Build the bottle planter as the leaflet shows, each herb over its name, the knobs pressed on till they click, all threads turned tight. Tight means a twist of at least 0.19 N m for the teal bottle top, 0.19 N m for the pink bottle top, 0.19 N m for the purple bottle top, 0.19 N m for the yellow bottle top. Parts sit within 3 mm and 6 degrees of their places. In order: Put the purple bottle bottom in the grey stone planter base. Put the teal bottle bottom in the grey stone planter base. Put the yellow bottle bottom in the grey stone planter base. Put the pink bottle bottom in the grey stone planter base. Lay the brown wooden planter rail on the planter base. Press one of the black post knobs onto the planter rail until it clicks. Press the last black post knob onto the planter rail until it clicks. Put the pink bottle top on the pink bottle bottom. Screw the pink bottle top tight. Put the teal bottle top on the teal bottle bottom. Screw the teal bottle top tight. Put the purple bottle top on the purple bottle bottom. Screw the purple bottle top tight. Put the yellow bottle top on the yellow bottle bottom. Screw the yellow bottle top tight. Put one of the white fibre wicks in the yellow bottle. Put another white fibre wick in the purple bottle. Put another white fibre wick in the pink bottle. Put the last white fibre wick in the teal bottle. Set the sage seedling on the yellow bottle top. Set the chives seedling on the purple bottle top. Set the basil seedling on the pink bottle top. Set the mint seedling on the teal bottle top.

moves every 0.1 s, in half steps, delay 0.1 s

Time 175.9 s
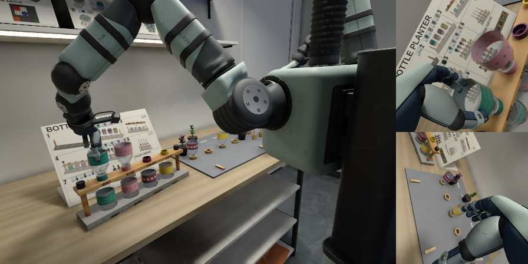C516 R593521474500600500404500528081t513490603i518589604m503590605r489590602e608447414 L422554392500600500548500412048t514491605i521430605m505430605r492464547e480460371

hold
hold
L501498498500512500500
L501498498500520500500
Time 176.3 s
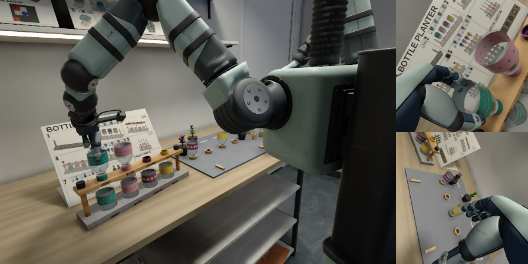C516 R593521475500600500404500528081t513490603i518589604m503590605r489590602e608447414 L422555392500600500549500413048t513491605i521430605m505430605r492464547e480460370

hold
L501498498500506500500
Lt493484498
hold
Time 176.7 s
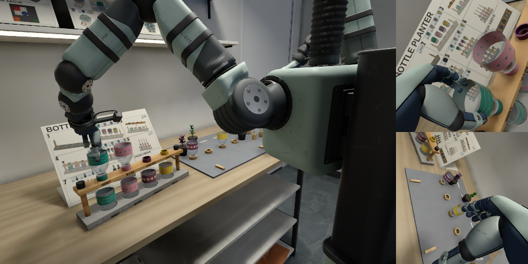C516 R593521475500600500404500528081t513490603i518589604m503590605r489590602e608447414 L422554392500600500542500409048t516492605i520430605m505431605r492464547e478461369

hold
Lt491484498
L503498499
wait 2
Lt493488498i500507500m501505499
Lt497496500i500502500m500502500
Lt500501500i500499500m500499500
hold
L504498498t499501500i500499500m500499500
Lt499501500i500499500m500499500
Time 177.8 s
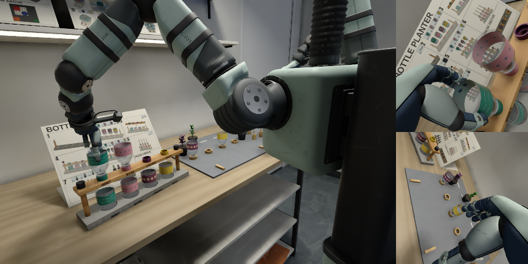C516 R593521475500600500404500528081t513490603i518589604m503590605r489590602e608447414 L422554392500600500541500409052t516493605i520429605m505429605r492464547e478461369

L503498499500502500500t499503500i500497500m500497500
L503498499t499506500i500494500m500493500r500501502
Lt498505500i500494500r500502505
Lm501496500r500502506
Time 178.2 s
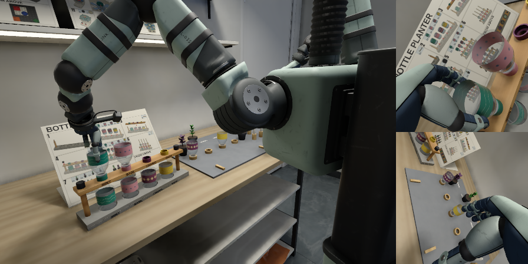C516 R593521475500600500404500528081t513490603i518589604m503590605r489590602e608447414 L422554392500600500540500409063t515498605i520423605m505423605r492465549e478461369

L503492499t498501500r500501505
L503466499t499504500i500496500m500496500r500500504e515490506
L504438501501502503500t499505500i500495500m500495500e528484516
L510436507501504503500e531482519
